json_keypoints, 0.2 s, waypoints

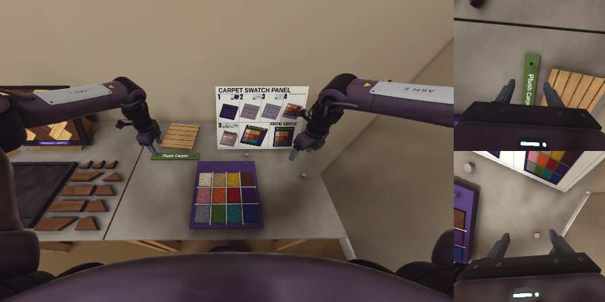R 505 -309 942, 0 0 -100, 44 -90 0, 84. L 580 317 902, 0 -1 -100, 100 -1 0, 60. Base. Head -1 52. Camera 132 -1 1439, 62 -1 -79, -1 -100 0
{"right": {"points": [505.6, -309.2, 1061.6, 482.6, -262.4, 941.7, 528.0, -355.6, 941.4]}, "left": {"points": [579.9, 317.9, 1022.2, 619.4, 316.9, 902.1, 539.9, 317.8, 902.3]}, "base": [0.0, 0.0, 0.000], "head": [-0.010, 0.901]}

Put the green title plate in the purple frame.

{"right": {"points": [505.7, -309.3, 1061.5, 482.8, -262.4, 941.7, 528.1, -355.5, 941.3]}, "left": {"points": [580.3, 312.9, 1013.4, 619.7, 311.8, 893.3, 540.1, 312.8, 893.5]}, "base": [0.0, -0.1, 0.000], "head": [-0.008, 0.901]}
